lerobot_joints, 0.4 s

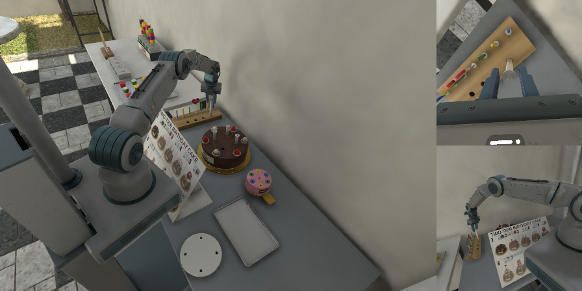R joints -26 72 -10 48 14 52 -18, 731 285 139, 13 9 -99, 57 -82 0, 32. Torso joints 608. Base. Camera -86 -489 882, 54 46 -70, 69 -72 6
{"j1.pos": -26.4, "j2.pos": 72.1, "j3.pos": -10.0, "j4.pos": 48.2, "j5.pos": 14.0, "j6.pos": 51.7, "j7.pos": -18.4, "grip.pos": 29, "t1.pos": 608.5, "forward.pos": 0.0, "left.pos": 0.0, "turn_left.pos": 0.0}

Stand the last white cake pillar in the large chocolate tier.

{"j1.pos": -26.4, "j2.pos": 72.0, "j3.pos": -10.0, "j4.pos": 48.4, "j5.pos": 14.0, "j6.pos": 51.8, "j7.pos": -18.4, "grip.pos": 22, "t1.pos": 608.5, "forward.pos": 0.0, "left.pos": 0.0, "turn_left.pos": 0.0}
